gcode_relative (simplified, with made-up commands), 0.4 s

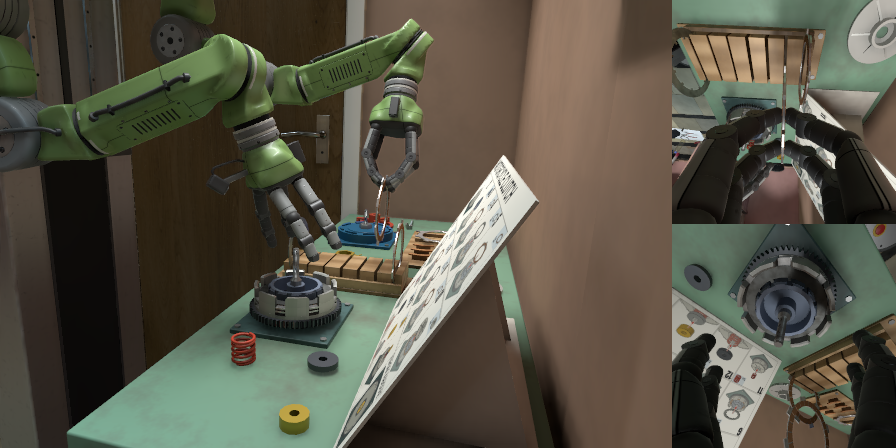R 422 -29 123, 31 20 -93, -77 62 -13, 126, tips 18 -74 147, 18 74 147, -18 74 147, -18 -74 147. L 497 153 193, 1 -39 -92, 99 12 -4, 0, tips 18 6 146, 18 -7 146, -18 -8 146, -18 6 146. Base. Camera 727 -634 306, -37 90 -23, 92 39 2

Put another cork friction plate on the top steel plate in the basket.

T1 G91 G1 X-22.4 Y2.3 Z28.9 A6.4 B-15.2 C-0.8 S126.1
T2 G91 G1 X-13.3 Y-56.8 Z36.9 A-3.5 B5.0 C7.4 S0.0
